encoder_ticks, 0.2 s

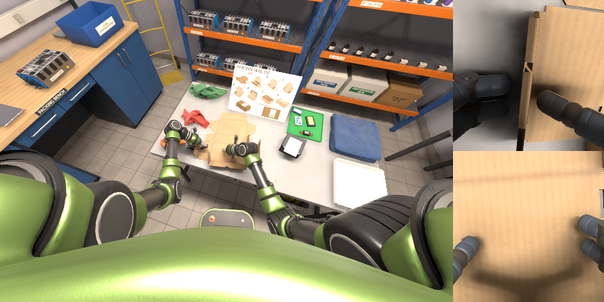R joints -22 0 93 30 -60 99, 518 -17 21, 38 -5 -92, -5 -100 3, 90, tips 0 -54 145, 12 52 147, -12 55 145. L joints 12 13 73 49 -99 78, 528 205 8, -1 -18 -98, -5 -98 18, 21, tips 0 15 129, 12 -23 130, -12 -23 130. Torso joints 707. Base. Camera 93 5 872, 45 3 -89, 6 -100 0
1793,2043,3103,2390,1367,3175,90,0,-54,145,12,52,147,-12,55,145,2179,2201,2881,2605,923,2935,21,0,15,129,12,-23,130,-12,-23,130,707,0,0,2048

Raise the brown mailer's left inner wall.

1794,2044,3081,2393,1374,3164,88,0,-53,146,12,51,147,-12,52,146,2176,2203,2871,2602,931,2931,18,0,12,129,12,-23,130,-12,-23,131,706,0,0,2048
